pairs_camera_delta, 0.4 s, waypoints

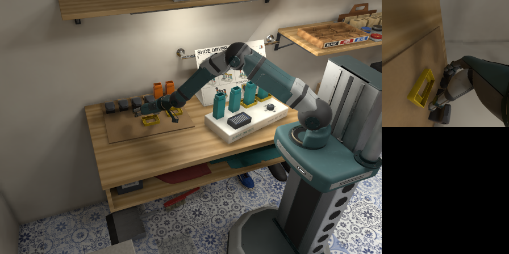R -215 -67 1511, -25 15 96, -96 7 -26, 93, tips 15 -7 124, 24 101 125, 6 101 125. Base. Camera 1751, 1 -78 -62

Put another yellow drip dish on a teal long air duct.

position x=-1 y=+1 z=+0 rotation rx=+0.1 ry=+0.1 rz=+0.0 grip=-1 thumb thumb_x=+0 thumb_y=+0 thumb_z=+0 index index_x=+0 index_y=+0 index_z=+0 middle middle_x=+0 middle_y=+0 middle_z=+0 | base forward=-17 left=+0 turn_left=+0.0
